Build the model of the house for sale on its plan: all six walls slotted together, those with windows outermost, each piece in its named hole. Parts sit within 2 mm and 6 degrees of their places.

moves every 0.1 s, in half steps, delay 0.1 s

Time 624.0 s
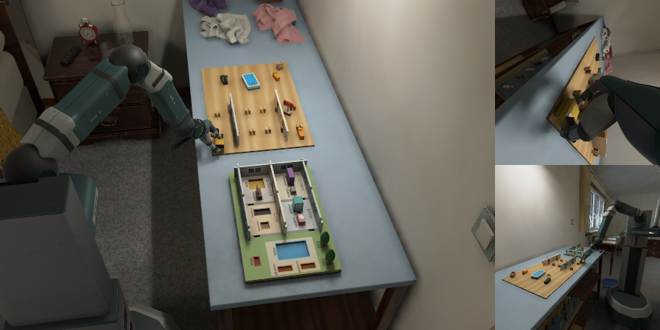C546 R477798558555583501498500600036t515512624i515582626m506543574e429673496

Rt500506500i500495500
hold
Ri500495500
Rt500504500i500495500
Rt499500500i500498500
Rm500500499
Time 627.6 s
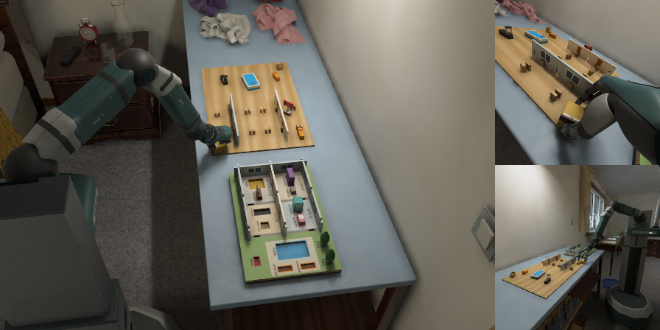C546 R478799557485593533590499543029t515516625i515577626m506543572e434673493

R500476498t502516497i502485497m500500497
R502452498t501519496i502481496
R511426487500502500500m500500497
R521414471498506500500t501519496i502481496m500500497
R537418450498510500500m500500497
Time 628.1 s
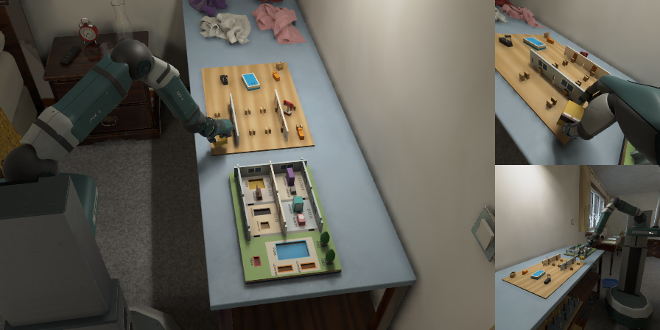C546 R479788555486593533591499542026t516518624i515575625m506543569e433666490

R549436432498514500500m500500497
R557460419498516500500
R563476414498518498500m500500497
R564490410500518498500
R566498410498518498500
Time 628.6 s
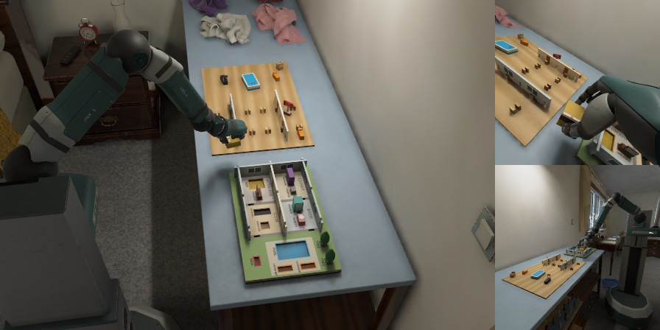C546 R492775537491594533596499529026t516518624i515575625m506543564e436653478

R566508410498518498500m500501499
R566516410498518498500
R561536417498518500500
R552554428500516500500
R533574452500510500500
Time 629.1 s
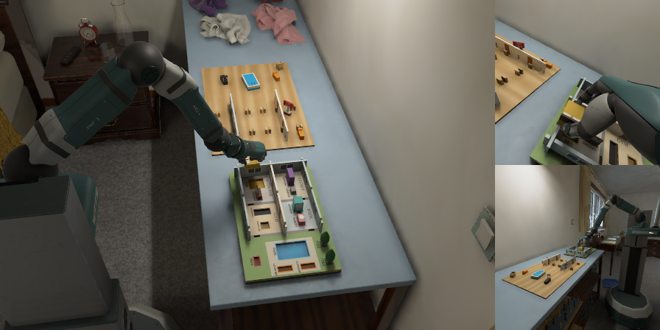C546 R508780515496594533599499514027t516518624i515575625m506544563e444654469

R514578478
R503554494
hold
hold
hold
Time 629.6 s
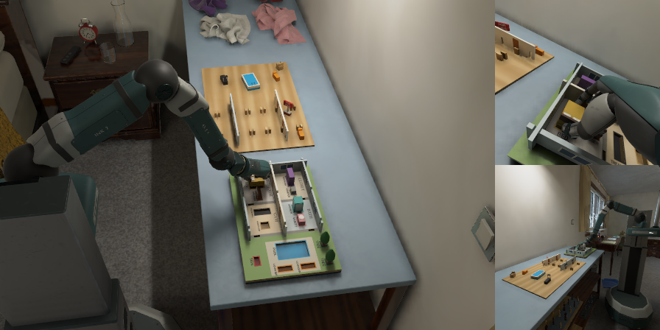C546 R511793511498594533599499511027t516518624i515575625m506544563e451665468

R500506500498498500500
R500510500
R500512500
R500508498
R500506498
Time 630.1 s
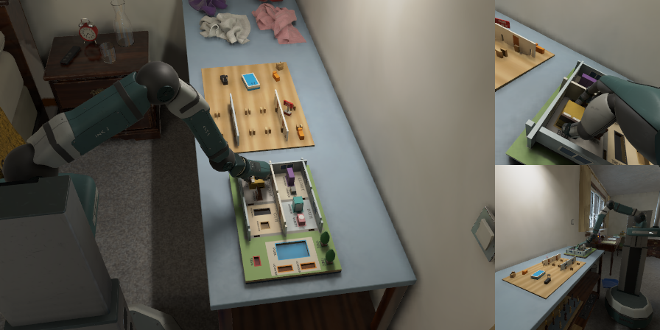C546 R511795511497595532599499512027t516518624i515575625m506544563e451667469

hold
R500502500
R498502502
R498504502
R500506500
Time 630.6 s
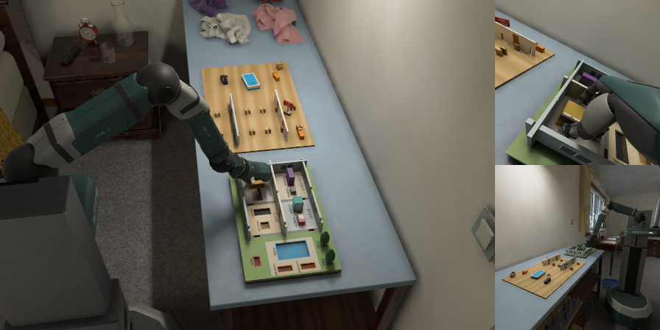C546 R511796511497595532599499512027t516518624i515575625m506544563e452668469

R500508498
R500510500
R500506500
hold
hold
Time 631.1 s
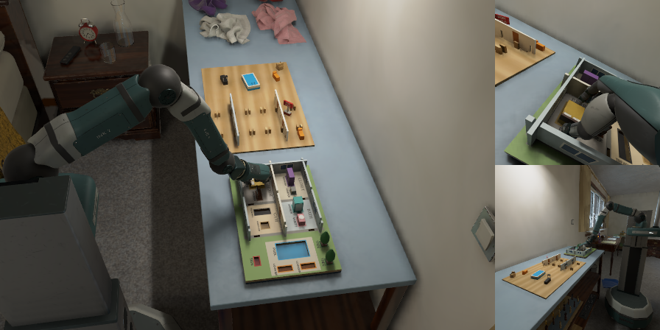C546 R511798511497595532599499512027t516518624i515575625m506544563e452669469

Rt500510499i501490499
Rt499500500i500499500
Rt500498500i500502500
Rt500496500i500504500
hold
hold
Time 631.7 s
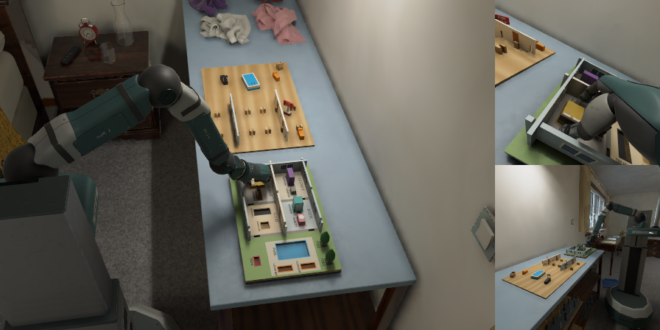C546 R511797511497595532599499512032t515515624i515579626m506544563e452669469

Rm500499505
Rm500500506
Rm500501507
Rm500500506
R500490500m500499505
R500476500
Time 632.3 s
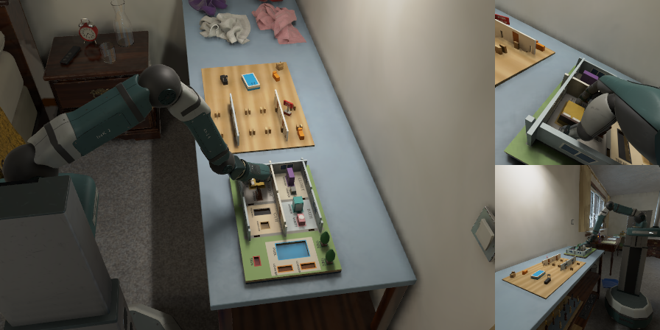C546 R511797511497595532599499512034t515513624i515580626m506544570e452669469

R500458500m500500502
R498444500
R500430500
R500420500
R500434500
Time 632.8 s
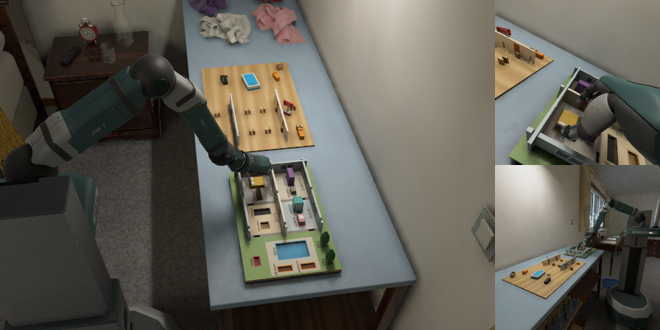C546 R511786511497595532599499511033t515513624i515580626m506543574e449660467

R498466500
hold
hold
hold
hold
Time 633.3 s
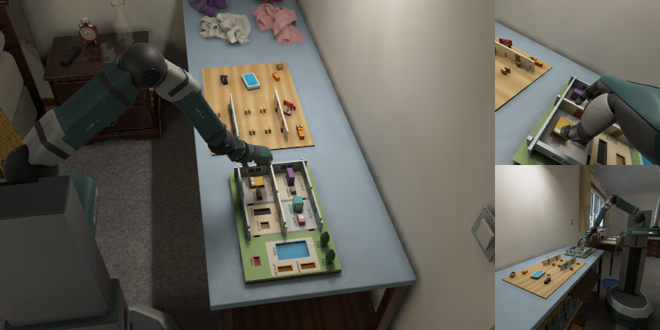C546 R511778511497595532599499512033t515513624i515580626m506543574e446653465

Ri500501500
Rt500497500i501504500m500500504
Rt500489501i503513501m499505522
Rt500481500i505520500m498528544
Rt500478499i506520499m500552545
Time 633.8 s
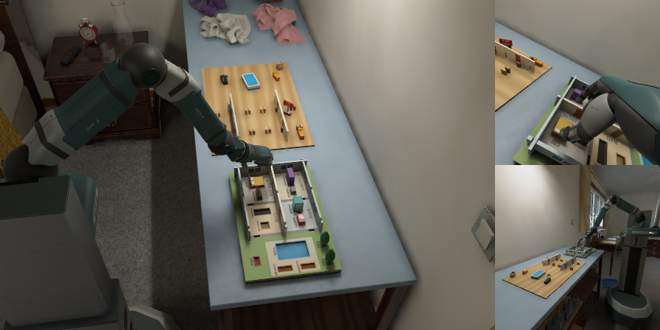C546 R511778511497595532599499512044t515507625i517588626m506544588e446653465

Rt500484498i506512498m500553528
Ri504506498m502539508
Ri502503499m501519500
hold
R499500506t500505501i500493501m501493500
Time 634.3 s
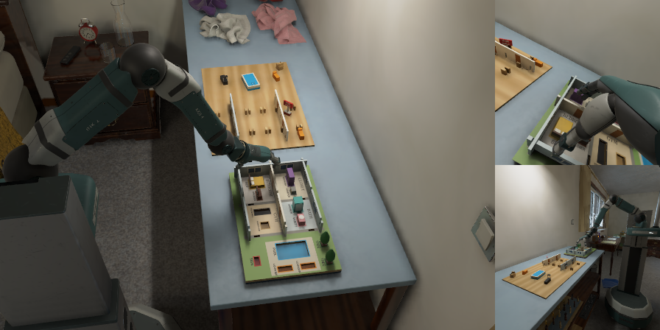C546 R511778511497595532599499512096t515488623i523606624m506605625e446653465

R492500533504498500500t500512501i500484501m500488500
R481500567510496499500t500515501i500485501m500488500
R474500591516496498500t500513500i500488500m500488500
R469502604522498498500t500512500i500488500m500488500
R468502608526502499500t500513500i500488500m500488500
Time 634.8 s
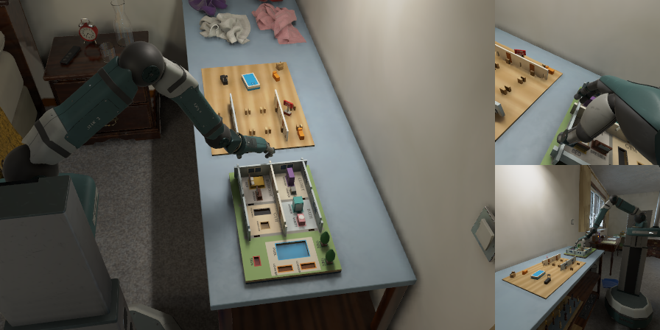C546 R507778525497592539599497514070t515504624i523588625m506590625e444655470

R468502608530502499500t500513500i500488500m500488500
R468502608532504500500t500511500i500488500m500488500
R468504608532504502500t500510500i500488500m500488500
R468506608533502504500t500509500i500488500m500488500
R468508606531502505500t500509500i500495500m500488500
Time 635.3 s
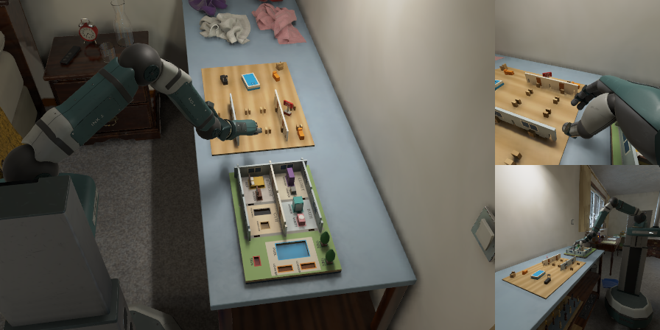C546 R500778553498578562599495510034t515521624i523569626m506571625e440664483

R468514606529500505500t500510500i500494500m500495500
R469520604527498505500t500506500m500495500
R474534589521498504500t501508498i500493498m500496498
R482544570513498505500t500503500i500498500m500498500
R490534539506498501500t501510497i499495498m500496498
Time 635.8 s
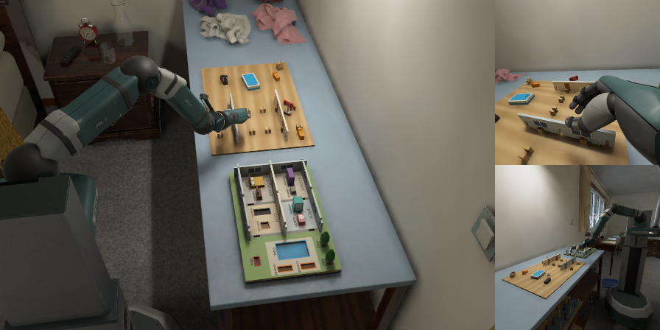C546 R492783579494563577599497510013t516532624i523559625m506561624e435679494

Rt499500501i500502501m500501501
Rt500507498i500497499m500496499
Rt499496501i501503501m500502501
hold
hold
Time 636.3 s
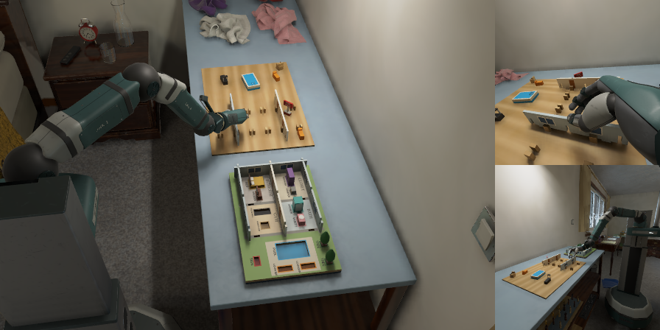C546 R492786583494562579599497511008t515537623i524559625m506559625e435686496

R500518500
R500534500
R500538500
R500526500
R500512498
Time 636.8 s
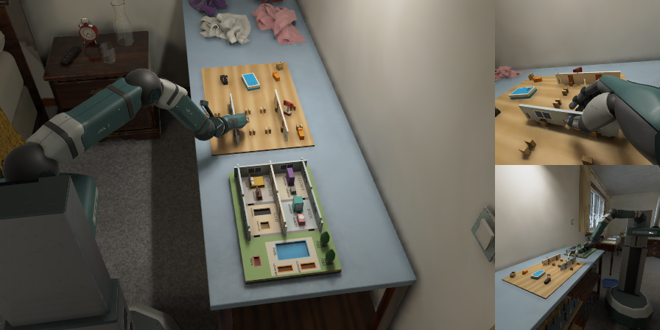C546 R492792583493562579599497511013t515533624i524561625m506561625e435691496

hold
R500500500
hold
Rt500504500i500495500m500496500
hold
Ri500495500m500495500
Rt500503500i500495500m500495500
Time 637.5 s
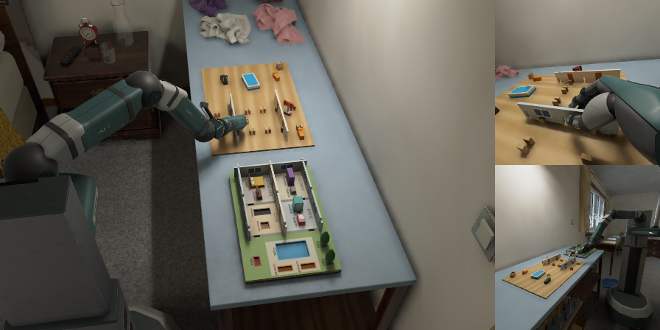C546 R492793583493562579599497511007t515536624i524557625m506558625e435692496

Rt500503500i500495500m500495500
Rt500499500i500499500m501500500
Rt501507498i499497498m500498498
Rt502515495i498494497m499495496
R500496500t502520492i498492496m499492495
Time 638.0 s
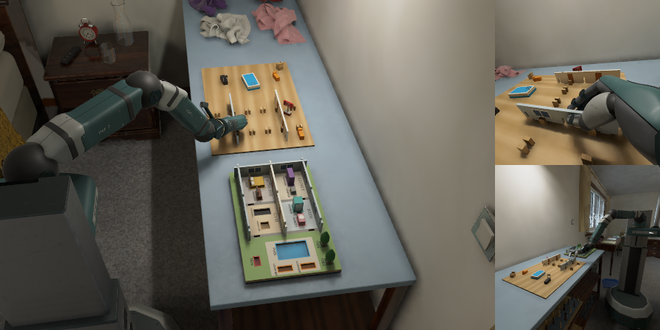C546 R492793583494562579599497511004t515536624i524554626m507555625e435692496

R500472500t502518493m499492496
R500444498i498491496m499491496
R492416487
R483404470500502502500
R469416443
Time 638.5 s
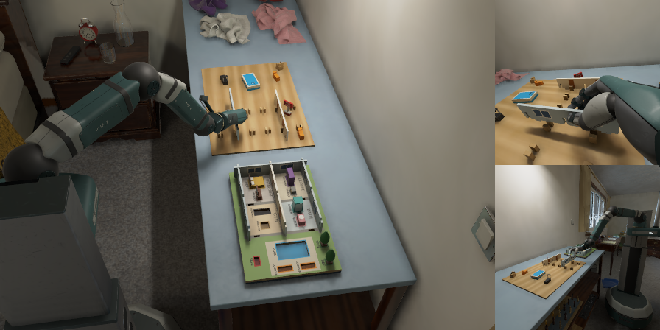C546 R491783582494562579599497510001t515539624i524554625m506555625e434683495

R455442419500502500500
R445470404500502500500
R442488398500504500500
R442498396
R445500404500504500500
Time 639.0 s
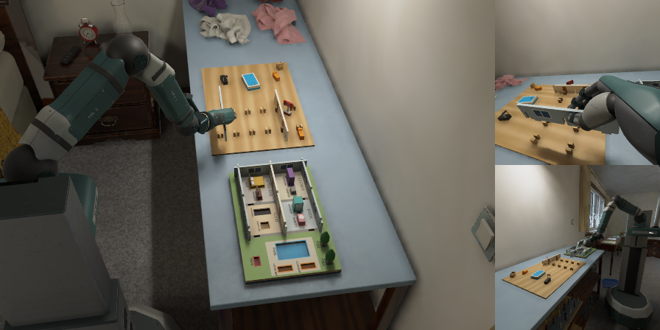C546 R481770561496561579600497508001t515539624i524554625m505554625e432660488

R463502438
R483502476
hold
hold
hold
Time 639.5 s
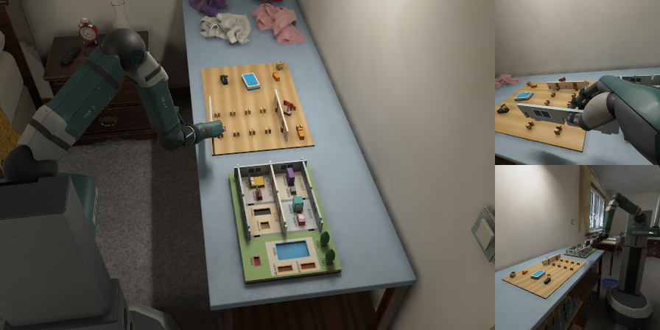C546 R473770548497561579600497506001t515539624i524554625m505554625e431656486

hold
hold
R498502500
hold
hold
hold
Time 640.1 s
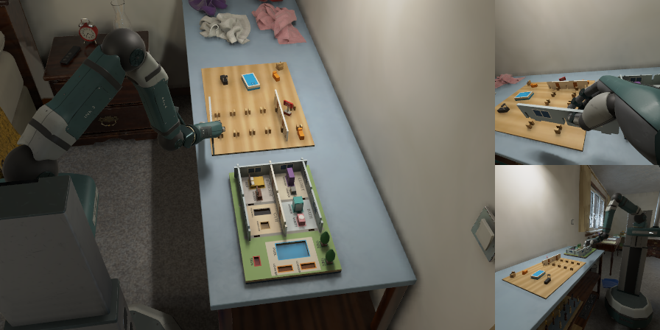C546 R473770548497561579600497506001t515539624i524554625m505554625e431656486

B502500500
B506500500
R500500502 B514500500
B522500500
B530500500
B536500500
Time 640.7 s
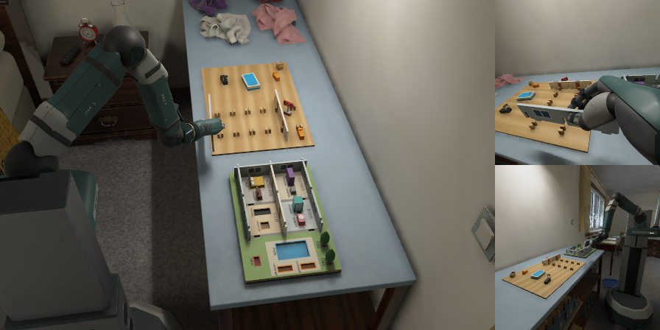C546 R472770553497561579600497506001t515539624i524554625m505554625e430656491

B543500500
B549500500
B555500500
Ri497490497m500492497 B561500500
B566500500
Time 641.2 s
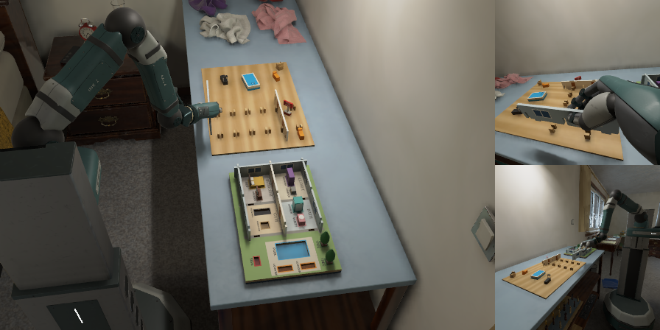C546 R469770575497561579600497506001t515539624i524554625m505554625e427656513

B569500501
B572500501
B574500500
B575500500
B576500500
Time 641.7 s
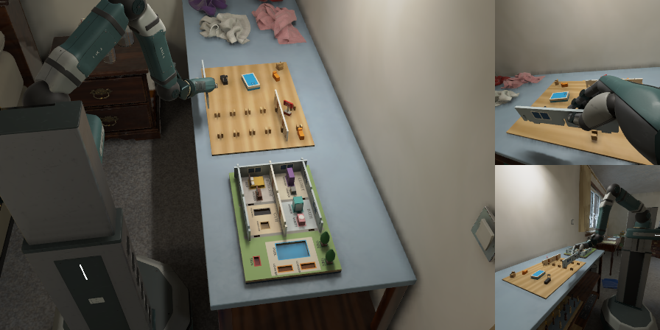C546 R464770611497561579600497506001t515538624i524554626m506554625e422656548

B577500500
B576500500
B575500500
B572500501
B568500501
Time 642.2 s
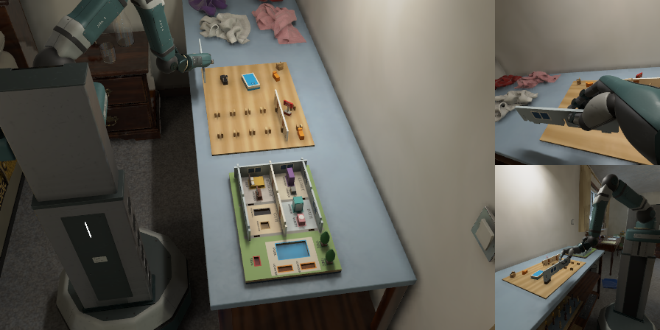C546 R458770650497561579600497506001t515538624i524554626m506554625e416656587

B564500500
B560500500
B555500500
B550500500
B543500500
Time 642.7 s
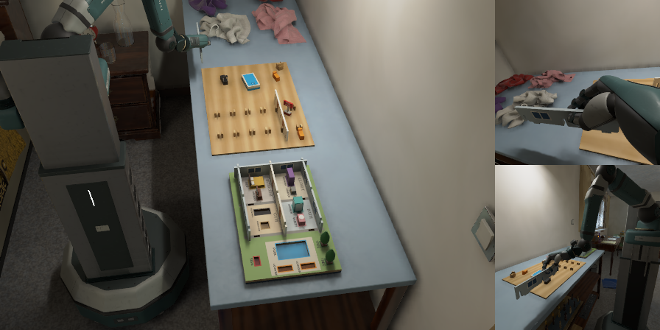C546 R453770682497561579600497506001t515538624i524554626m506554625e412656619

B536500500
B528500500
B522500500
B514500500
hold
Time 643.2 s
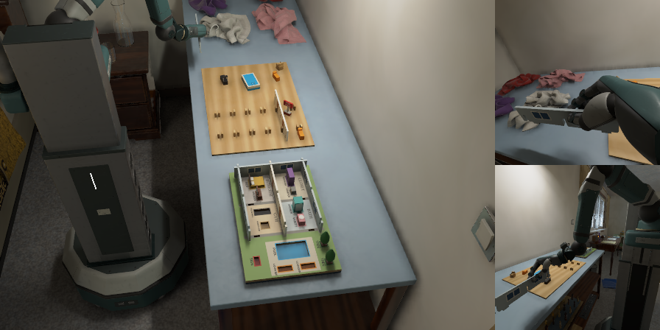C546 R451770699497561579600497506001t515538624i524554626m506554625e409656636

Rt501517493i498490496m500492496 B501500498
B500500492
B500500485
B500500478
B500500472
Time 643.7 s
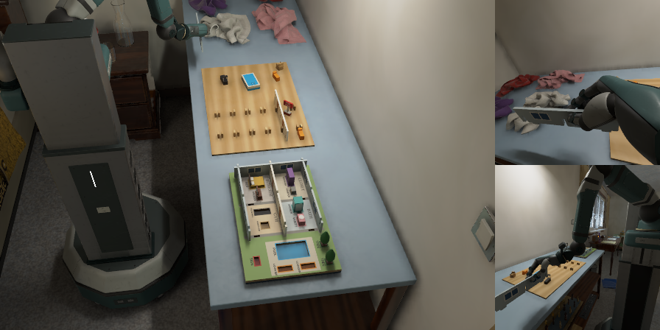C546 R453770699499561579600497504001t515538624i524553626m506554625e410656637

R502498498 B500500466
B500500460
B500500455
B500500449
R500500498 B500500444
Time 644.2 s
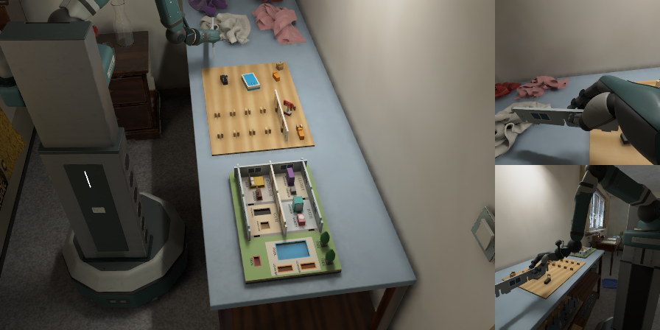C546 R469770686509561579600497492001t515538624i524553625m506554625e419656630

B500500439
B500500435
B500500430
B500500426
R502500498 B500500422
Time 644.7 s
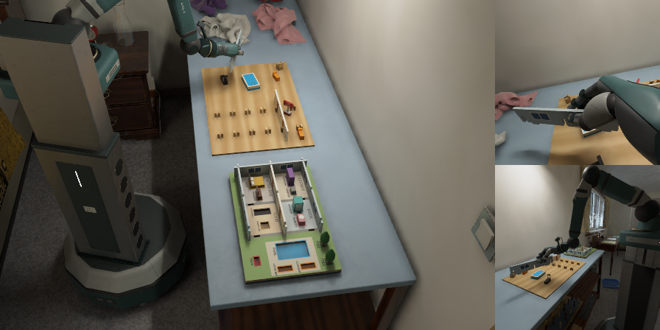C546 R493770660526561575595497470001t515538624i524553625m506554625e431656616

B500500419
B500500416
B500500414
B500500412
B500500410
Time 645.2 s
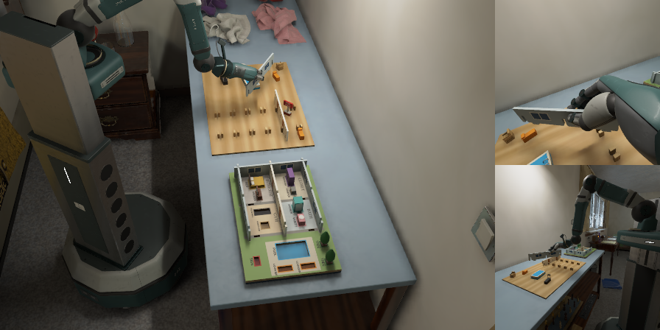C546 R514770618546561564583497444001t515538624i524553625m506554625e443656594

B500500409
B500500409
B500500408
B500500409
B500500410
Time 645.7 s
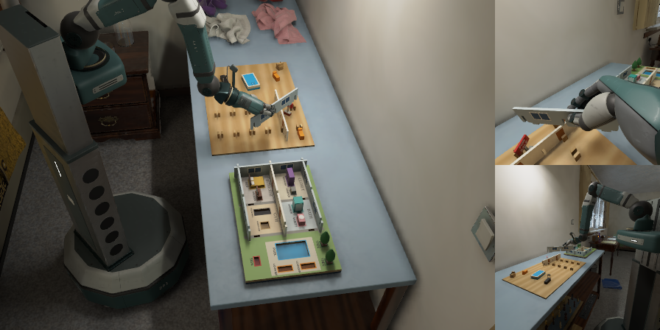C546 R523770567564561546560497420001t515538624i524553625m506554625e447656567

Rt503518493 B500500412
B500500413
B500500416
B500500419
B500500421
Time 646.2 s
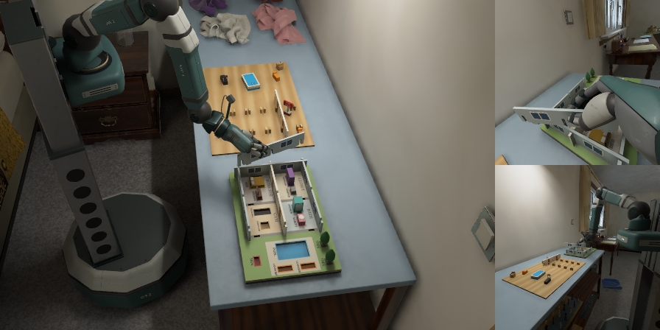C546 R515770517575561524533497406001t515538624i524553626m506554625e444656541

B500500425
B500500429
R500500500 B500500434
B500500437
B500500442
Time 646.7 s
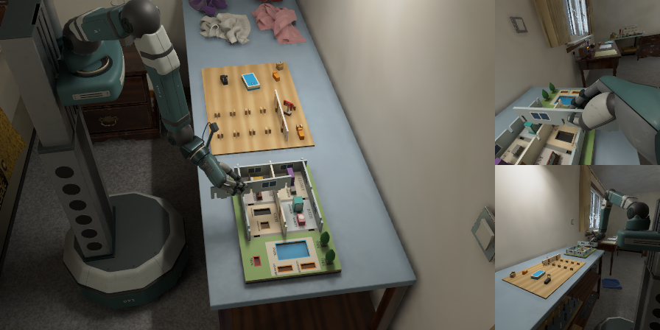C546 R497770479579561504507497400001t515538624i524553626m506554625e434656520

B500500448
R500498502 B500500454
B500500460
B500500465
R500500500 B500500471
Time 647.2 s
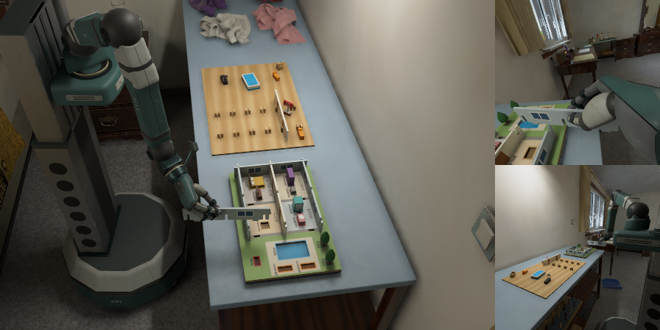C546 R479770457578561490489497401001t515538624i524553626m506554625e425656508

B500500477
B500500484
R502500502 B500500491
hold
hold
